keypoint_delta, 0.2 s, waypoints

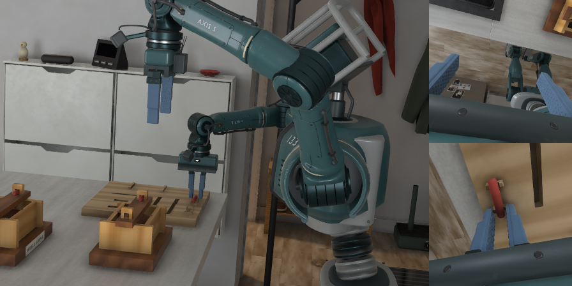R -13 589 2026, 0 100 1, -99 0 12, 17. L -88 233 1337, 0 100 0, 12 0 99, 110. Base. Camera 1545, 1 21 98, 100 -7 0

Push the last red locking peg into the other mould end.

R500500500483500502517500497 B500500500
